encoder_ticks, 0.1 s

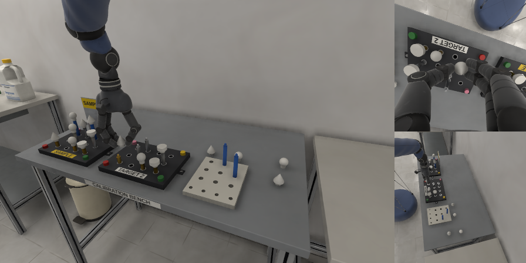R joints -33 136 33 134 -57 20 61, 556 -301 121, 0 1 -100, -26 97 1, 22, tips 0 -23 176, 15 21 178, -15 21 178. Torso joints 603. Base. Camera 101 -799 462, 81 38 -45, 42 -91 -2
1670,3597,2429,3570,1404,2276,2744,22,0,-23,176,15,21,178,-15,21,178,603,0,0,2048

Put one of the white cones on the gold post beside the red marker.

1607,3597,2491,3574,1392,2250,2779,7,0,-16,174,15,17,176,-15,14,176,603,0,0,2048
